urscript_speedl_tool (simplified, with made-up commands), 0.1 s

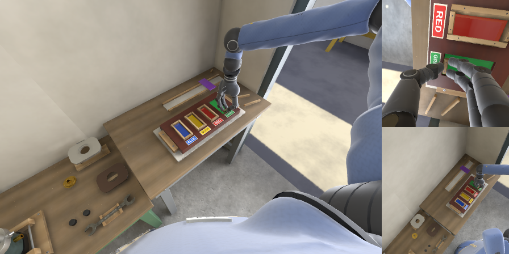R 196 668 628, 5 99 -11, -69 11 71, 5, tips 0 -14 176, 15 15 178, -15 12 178. Base. Head -13 53. Camera 734, 0 80 60, 100 0 0

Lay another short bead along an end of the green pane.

speedl(in_tool([0.000, 0.000, 0.000, 0.00, 0.00, 0.00]), a=5)
rq_move(255)
set_thumb([0.000, 0.000, 0.000])
set_index([0.000, 0.000, 0.000])
set_middle([0.000, 0.000, 0.000])
set_base([0.000, 0.000, 0.00])
set_head([0.00, 0.00])
